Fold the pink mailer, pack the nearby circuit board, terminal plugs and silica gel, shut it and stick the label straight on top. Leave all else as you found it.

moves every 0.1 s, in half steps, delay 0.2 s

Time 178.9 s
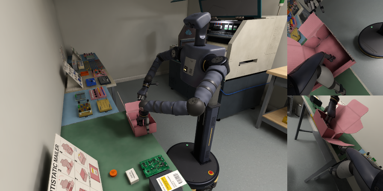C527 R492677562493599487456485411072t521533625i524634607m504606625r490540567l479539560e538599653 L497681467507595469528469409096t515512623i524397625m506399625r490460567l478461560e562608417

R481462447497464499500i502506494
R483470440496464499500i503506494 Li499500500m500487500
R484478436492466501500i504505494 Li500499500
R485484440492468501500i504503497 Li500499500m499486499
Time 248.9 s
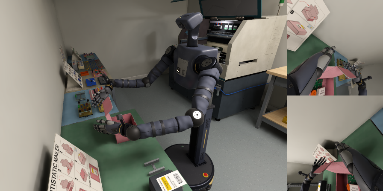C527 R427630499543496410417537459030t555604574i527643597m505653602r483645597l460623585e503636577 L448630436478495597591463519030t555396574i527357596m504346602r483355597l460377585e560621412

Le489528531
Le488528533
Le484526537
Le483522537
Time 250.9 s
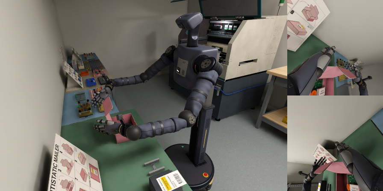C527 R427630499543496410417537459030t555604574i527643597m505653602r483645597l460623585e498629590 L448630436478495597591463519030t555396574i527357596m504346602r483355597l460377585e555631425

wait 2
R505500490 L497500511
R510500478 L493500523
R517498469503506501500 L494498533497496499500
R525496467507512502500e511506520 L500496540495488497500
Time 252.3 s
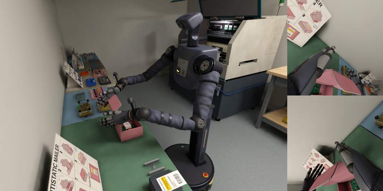C527 R440629485510510401407536495030t555604574i527643597m505653602r483645597l460623585e506636595 L450629453446511583576464554030t555396574i527357596m504346602r483355597l460377585e571644430

R516496463496536501500l499499502 L488496542501466504500e495536588
R522500470494528502500e559540429 L495498537502472506500e501524567
R527504485495520504500e543524469 L511504528502480506500e517518539
R537508499495508504500l500497503e533516504 L530510522502492506500e534512508
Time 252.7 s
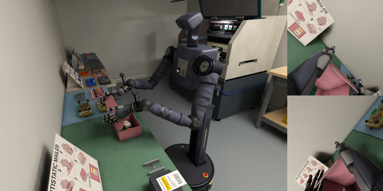C527 R442627478484511402408533519030t555604574i527643597m505653602r483645597l459625583e518648578 L448627461427511567561467572030t555396574i527357596m504346602r483355597l460377585e571651446

R545512509495500504500e535518518 L541512523502500506500e546510492
R546516513495498504500l500496504e542518520 L543518522502502506500l499503504
R547520510495498504500l499496504e546520519 L542522520502504508500l497504505
R545526509493496504500l498497503 L542526518502504508500
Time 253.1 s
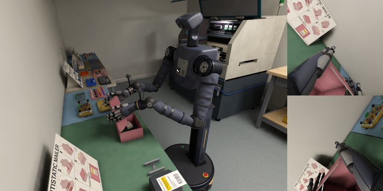C527 R450629479478508403407529524030t555604574i527643597m505653602r483645597l461624584e526651581 L455628465422508563558471576030t555396574i527357596m504346602r483355597l462374581e580653446

R542532507494496506500l496496503 L539532517501504510500
R540538506492496507500l496497502 L535538518501504510500l496505505
R537542505491494505500l495498501 L533540517503506510500l495505505
R535544504492494502500l494498501 L530542516504506507500l495506506
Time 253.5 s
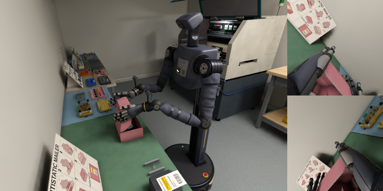C527 R459632483479504402405522522030t555604574i527643597m505653602r483645597l464623586e537655586 L465633468423504564562477576030t555396574i527357596m504346602r483355597l462374582e592655448

R530546503492496501500l494497501 L528546514504506505500l495508507
R530546503492496501500l493498500 L527548512506504504500l494508508
R528544502494494500500l492498499 L523546514507504502500l493507507
R521536500l492499498 L517538513l493509508
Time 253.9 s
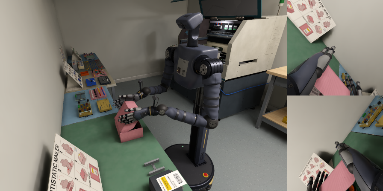C527 R467640486480501402404518519030t555604574i527643597m505653602r483645597l463623586e548657590 L472639470425501566565483574030t555396574i527357596m504346602r483355597l463376583e603656450

R510524497l494499498 L507530510506504500500l493507507
R503514495l496500497 Ll494508507
Rl498500498 Ll495508507
Rl498500497
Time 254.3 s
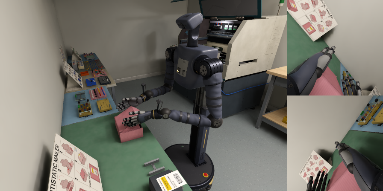C527 R471645487482500402403517518030t555604574i527643597m505653602r483645597l456624583e553657591 L477645471425500566565484574030t555396574i527357596m504346602r483355597l460376584e607656451

Rl499500498 Ll496508507
R501504496l499500497 L499508509l495507506 B501500500
R506504498l500501497 L503508510 B503500500
R511504501 L507508510506504498500l496506506 B506500500
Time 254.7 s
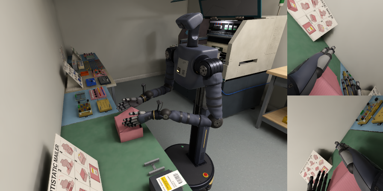C527 R471646487482499402403517517030t555604574i527643597m505653602r483645597l456626580e553657591 L477645471425499566565484574030t555396574i527357596m504346602r483355597l459378585e607656451

R513504502l501498502 L512508511l497505505 B509500500
R516506505l502497504 L516510512 B512500500
R519506507l503495506 L519510513l498505504 B513500500
R521504506l503495507e516496512 L519508513l498504504 B513500500
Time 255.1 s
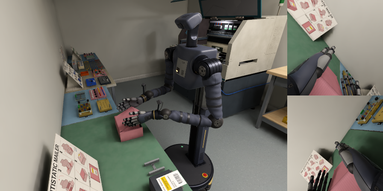C527 R472645487483499402403518517030t555604574i527643597m505653602r483645597l456629574e553657591 L477645472426499567566484573030t555396574i527357596m504346602r483355597l458379587e607655450

R520502504e516496510 L518508511 B512500500
R518502503l502495508 L514508510l498503504 B511500500
R513502500l502495509 L511508509l498503503 B508500500
R508504498l502494509 Ll499504503 B504500500
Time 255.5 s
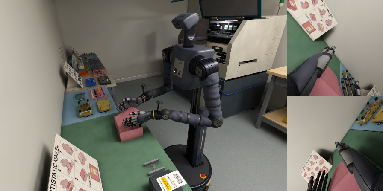C527 R471646487482499402403518517030t555604574i527643597m505653602r483645597l458628576e552656591 L476645472426499567566483573030t555396574i527357596m504346602r483355597l459379587e607654450

R503502497l502494509 Ll498503503
Rl502493509
Rl502492510 Ll497502501
Rl501492510 Ll498502501
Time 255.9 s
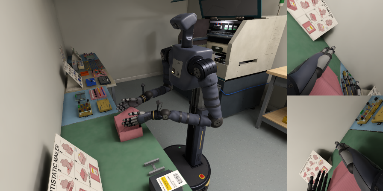C527 R471646487482499402403518517030t555604574i527643597m505653602r483645597l459628578e553656591 L476645471426499567566483573030t555396574i527357596m504346602r483355597l460379588e607654450

Rl501492510
Rl501491511 L497506505
Ll497502501
Rl501491511 Ll497502500
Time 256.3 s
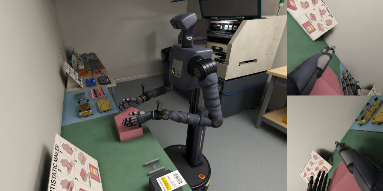C527 R471646487482500402403518518030t555604574i527643597m505653602r483645597l460626580e553656591 L476645471426500567566483573030t555396574i527357596m504346602r483355597l461378587e607654450

Ll497502500
Rl501490512 Ll497502499
Rl501488513 L497508505503504497500l497501499
R500502494l500488512 L501516504498508494500l497501499
Rl500490510 L508526499491514492500l497504502
R499504496l500490509 L513536496486520488500l496504503
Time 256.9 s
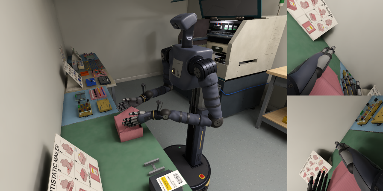C527 R471646488482500402403517518030t555604574i527643597m505653602r483645597l461623586e553656591 L477645472426501568567484573030t555396574i527357596m504346602r483355597l461375582e607653448

R497504499l500491508 L515542493481524485500l496504504
R496502501l500492507 L517544493478524484500
R494498508l500495504 L516542491478524484500l496504505
R492492520l500497502 L514538491476524485500
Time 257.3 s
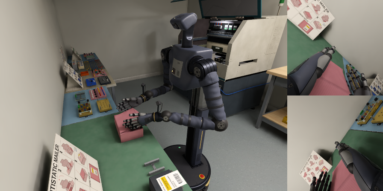C527 R471646488483499402403518517030t555604574i527643597m505653602r483645597l461616592e553656592 L480652471437517576575489565030t555396574i527357596m504346602r483355597l461376582e606646428

R492482528502498499500l500500499 L511528488475524487500
R493474532505498503500l500505495 L506520486475524487500r498500500l495500500
R493472525513498506500l500507494 L500510481475524487500l494500499
R496478514524498509500l500508492 L498504480474524490500r497500500
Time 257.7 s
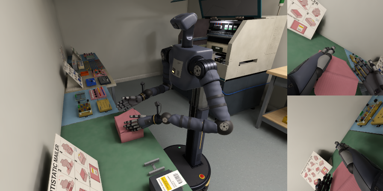C527 R470642493484499401403518516030t555604574i527643597m505653602r483645597l461613594e549654599 L484658470454536581585494551030t555396574i527357596m504346602r484355597l462380588e599634410

R499486504531496511500e445484532 L496502482474524492500l498500500
R501488502532496515500l499503496e442482527 L497502484473526496500r499500500l503498499
R501488502533496517500 L495502485474526498500r501500500
R503488501535496516500 L493504485474526498500
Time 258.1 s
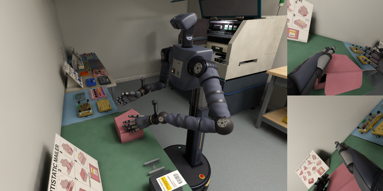C527 R470639495485517402402507516030t555604574i527643597m505653602r483645597l461622586e538651606 L484659467472555579593497536030t555396574i527357596m504346602r481355597l456379586e588619396

R504488501534496514500 L493508485475526500500l501499500
R502490499532496515500l500500501 L491508484477528499500e443434479
R502490499532494515500 L487506485480530496500e438432482
R502488499534494514500 L482502485480530492500e441444492
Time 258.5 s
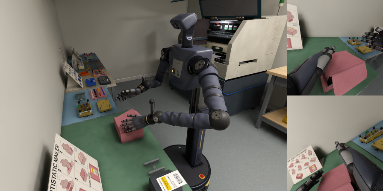C527 R470637496484539409401492514030t555604574i527643597m505653602r483645597l460622585e527648607 L484661464487569571599501517030t555396574i527357596m504346602r482355597l459377585e577605391

R502490499534496514500 L481502485482532491500
R504490499532496515500 L481502485482532491500
R504490499532496515500l500500499 L483504487484532490500
R503488497535496516500e453486479 L484502488485534492500
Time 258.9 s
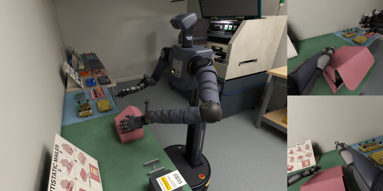C527 R471635496482558421403478506030t555604574i527643597m505653602r483645597l460622586e518645605 L480663460507579561600496494030t555396574i527357596m504346602r482355597l460377585e565597390

R503488497534494514500 L482502489485532492500
R504490499534494514500 L479504488485530492500
R504492499534496514500 L481506493487526492500
R503490497532496515500l500500501 L482508502492518494500
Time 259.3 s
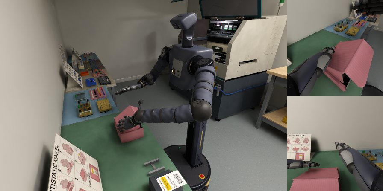C527 R471634496477574437406467495030t555604574i527643597m505653602r483645597l460622585e508642600 L477664456526584548595487471030t555396574i527357596m504346602r482355597l460377585e555598394

R505490496532496515500 L484512509496510495500
R506492498534496514500 L485518513499504496500
R505492496534496514500e463484464 L486516515499500496500
R503492497532496515500 L489512512
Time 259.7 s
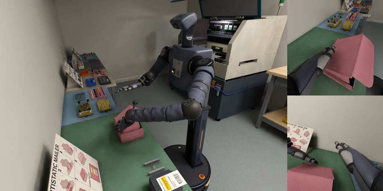C527 R472632497469585457410459483030t555604574i527643597m505653602r483645597l460623585e502640592 L474666457535585540590481460030t555396574i527357596m504346602r482355597l460377585e548599398

R503492497532496515500l500500499 L494506508500500500500
R506494498534496514500
R506494498531496513500 L500500500
R503494497523496512500
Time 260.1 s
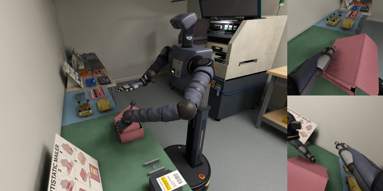C527 R472631497460589478416455470030t555604574i527643597m505653602r483645597l460622586e495637584 L472668459537584539589480460030t555396574i527357596m504346602r482355597l460377585e546600400

R502496499515498508500
hold
hold
hold
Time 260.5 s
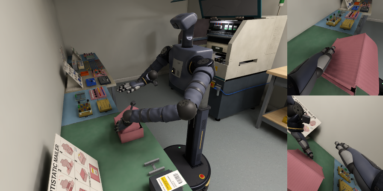C527 R473630497454588491420454461030t555604574i527643597m505653602r483645597l460622585e492635580 L472668459536584540590480460030t555396574i527357596m504346602r482355597l460377585e546600400

hold
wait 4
Rt502499500i499499501
Rt517484510i498492510m499495506r500498502l500500501
Rt522455528i496483516m499481515r501490510l502498504
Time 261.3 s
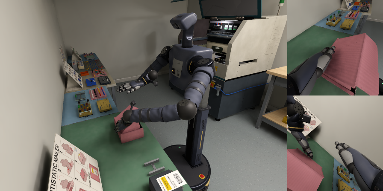C527 R473630497454588491420454461030t556604574i527643597m505653602r483645597l460622585e492635580 L472668459536584540590480460030t555396574i527357596m504346602r482355597l460377585e546600400

Rt503427543i495469523m499467519r503478518l505494508
Rt461411541i496476516m500463516r504474518l509488513
Rt445430524i498483510m500475509r504472514l509487512
Rt453458506i499490504m500485503r502483507
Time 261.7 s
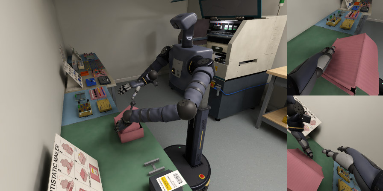C527 R473630497454588491420454461069t564534618i522616620m504621622r485625614l465617593e492635580 L472668459536584540590480460030t555396574i527357596m504346602r482355597l460377585e546600400

Rt476478497m500494501r501491503
Rt489489497l502497503
Rl502497502
hold
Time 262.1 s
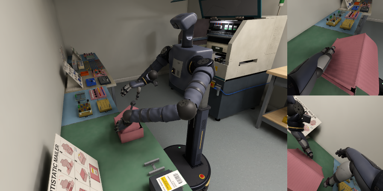C527 R473630497454588491420454461096t517489624i521606624m504607625r487607621l470607600e492635580 L472668459536584540590480460030t555396574i527357596m504346602r482355597l460377585e546600400

R501502497t500507501i500487502m500492500r500491500l501494504
R508508493497500499500t500511501i500483501m500488500r500487500l500490505
R515516489496500499500t500513501i500485501m500488500r500487500l500490505
R522524483494502500500t500513500i500488500m500488500r500487500l500492504
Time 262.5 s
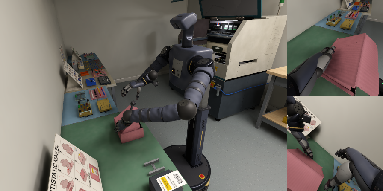C527 R473631496454588490420454461088t515494624i521594625m504600625r488599621l472599605e493636580 L472668459536584540590480460030t555396574i527357596m504346602r482355597l460377585e546600400

R525528481491502499500t500512500i500494500m500488500r500487500l500490502e515516489
R527528479491502499500t500512500i500495500m500488500r500488500l500490501e515516489
R527528479491502499500t500505500i500495500m500495500r500495500l500497500
R527528479491502499500t500504500m500495500r500497500
